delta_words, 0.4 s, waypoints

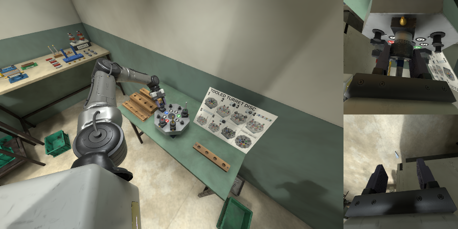R 261 368 -432, 0 100 0, 80 0 -61, 61. L -75 620 589, 35 77 -54, 84 1 55, 40. Base. Head 75 52. Camera 768, 0 78 62, 100 0 0

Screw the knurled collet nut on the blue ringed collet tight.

R right 0 L right 1 down 1 near 1 cw 52 close 10 B500500500
